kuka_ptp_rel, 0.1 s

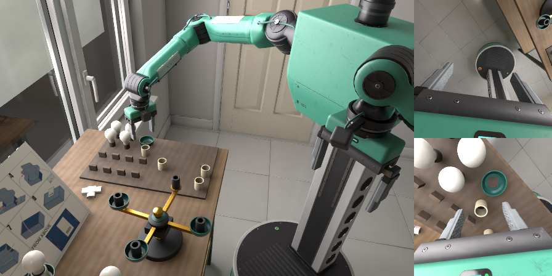R joints 38 75 -58 100 -106 74 105, 489 -511 99, 0 0 -100, -99 -15 0, 72. L joints 101 60 -76 129 -70 105 -108, 411 252 443, 0 0 -100, 0 -100 0, 110. Torso joints 767. Base. Camera 850 454 840, -45 -66 -60, -84 54 4

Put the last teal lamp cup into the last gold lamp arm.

R: PTP_REL {A1 -1.32, A2 0.67, A3 -0.48, A4 -0.92, A5 0.08, A6 -2.14, A7 -1.40}
